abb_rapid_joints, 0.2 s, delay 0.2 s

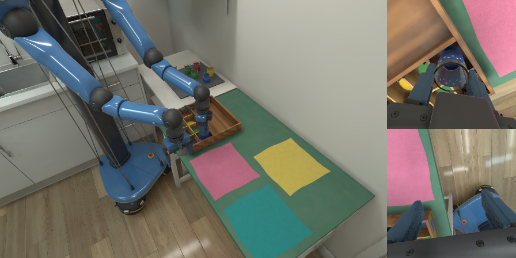R joints -7 35 60 0 -95 -143, 636 -151 162, 0 0 -100, -50 -87 0, 94. L joints -13 36 48 0 -84 27, 622 94 101, 0 0 -100, 24 -97 0, 53. Torso joints 774. Base. Camera 1019 -601 920, -39 58 -71, 87 49 -7
T_ROB_R: MoveAbsJ [-6.7,35.4,59.8,-0.1,-95.2,-143.4], vmax, fine, tool0;
T_ROB_R: g_MoveTo 94.0;
T_ROB_L: MoveAbsJ [-12.6,36.0,47.7,0.0,-83.6,26.6], vmax, fine, tool0;
T_ROB_L: g_MoveTo 52.8;
Set_torso [774.1];
Set_base [0.0,0.0,0.0];

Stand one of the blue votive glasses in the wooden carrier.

T_ROB_L: MoveAbsJ [-12.6,37.3,41.6,0.0,-78.7,26.6], vmax, fine, tool0;
T_ROB_L: g_MoveTo 48.0;
Set_base [0.0,0.1,0.0];
